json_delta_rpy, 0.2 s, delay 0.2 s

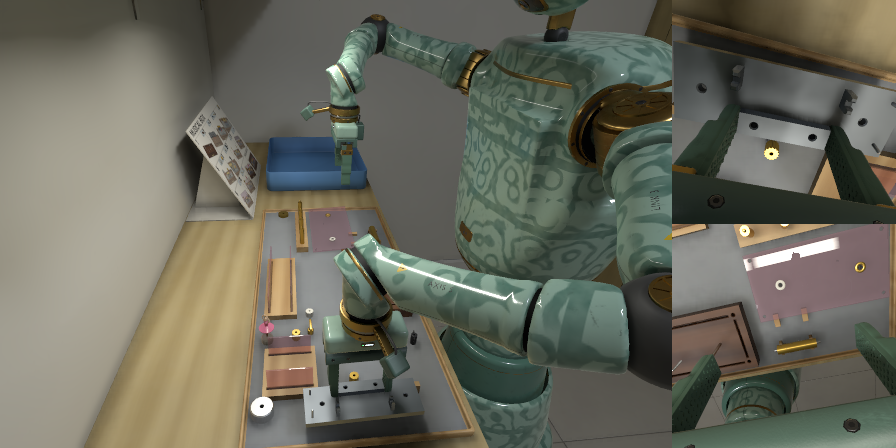R 401 -189 210, 0 0 -100, 1 -100 0, 110. L 432 313 69, -1 0 -100, 100 2 -1, 70. Base. Camera 528 703 570, -11 -86 -49, -99 11 3

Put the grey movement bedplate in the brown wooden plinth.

{"left": {"position": {"x": -8.9, "y": -32.5, "z": 15.8}, "rotation": {"roll": -0.1, "pitch": -0.1, "yaw": -10.6}, "grip": 0.53}}
